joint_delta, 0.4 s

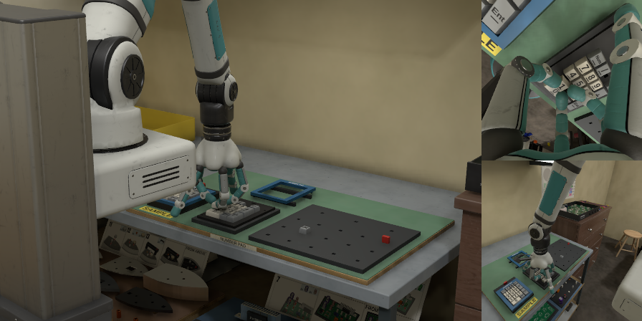R joints -22 40 117 0 23 107, 481 171 44, 0 0 -100, 10 -100 0, 15, tips 0 -15 133, 94 -30 144, 10 13 133, -9 13 133, -99 -32 140. Torso joints 743. Base. Camera -658 -990 640, 69 66 -29, 69 -72 0

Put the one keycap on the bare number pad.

R500511497500492500485t500507494i500500500m495495495r505493495l500500500 B500500500
